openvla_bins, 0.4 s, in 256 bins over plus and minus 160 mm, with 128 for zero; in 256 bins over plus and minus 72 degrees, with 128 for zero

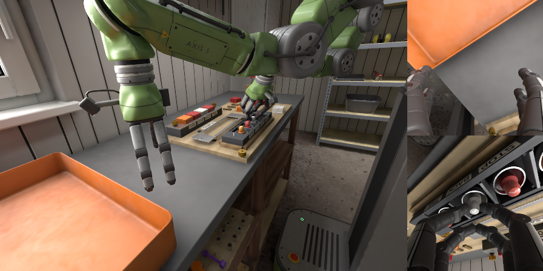R 190 -83 738, -9 69 71, -93 19 -31, 13, tips 17 -16 145, 18 14 145, -18 6 143, -18 -6 143. L -101 47 368, 6 91 40, -38 -35 85, 126, tips 18 74 147, 18 -74 147, -18 -74 147, -18 74 147. Base. Camera 1152, -6 -91 -40

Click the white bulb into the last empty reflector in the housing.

128 127 128 128 128 128 48 128 121 129 128 136 129 128 137 130 128 119 130 128 128 128 128 128 128 255 128 128 128 128 128 128 128 128 128 128 128 128 128 128 128
